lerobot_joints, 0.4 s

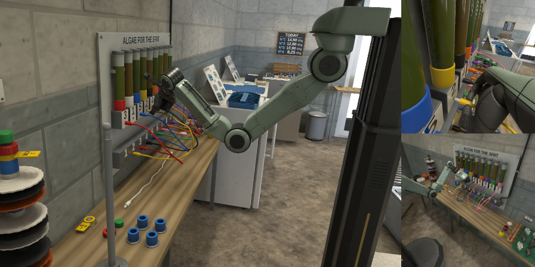R joints -1 37 97 -42 -103 80, 749 -121 1028, 47 -6 -88, -2 -100 5, 3, tips 23 39 128, 25 68 131, 8 54 76, -13 51 67. Torso joints 593. Camera 252 1183 1400, 20 -93 -31, -97 -23 5
{"j1.pos": -1.5, "j2.pos": 36.9, "j3.pos": 97.1, "j4.pos": -42.1, "j5.pos": -102.5, "j6.pos": 80.3, "grip.pos": 2, "thumb_x.pos": 23.3, "thumb_y.pos": 39.1, "thumb_z.pos": 128.4, "index_x.pos": 24.8, "index_y.pos": 67.6, "index_z.pos": 131.0, "middle_x.pos": 8.4, "middle_y.pos": 54.5, "middle_z.pos": 75.6, "ring_x.pos": -13.3, "ring_y.pos": 51.3, "ring_z.pos": 66.9, "t1.pos": 592.6}

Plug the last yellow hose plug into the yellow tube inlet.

{"j1.pos": -1.4, "j2.pos": 37.7, "j3.pos": 95.5, "j4.pos": -41.7, "j5.pos": -101.3, "j6.pos": 80.9, "grip.pos": 0, "thumb_x.pos": 24.3, "thumb_y.pos": 43.5, "thumb_z.pos": 127.0, "index_x.pos": 25.6, "index_y.pos": 63.0, "index_z.pos": 128.7, "middle_x.pos": 8.4, "middle_y.pos": 54.2, "middle_z.pos": 76.0, "ring_x.pos": -13.3, "ring_y.pos": 50.8, "ring_z.pos": 67.6, "t1.pos": 592.6}
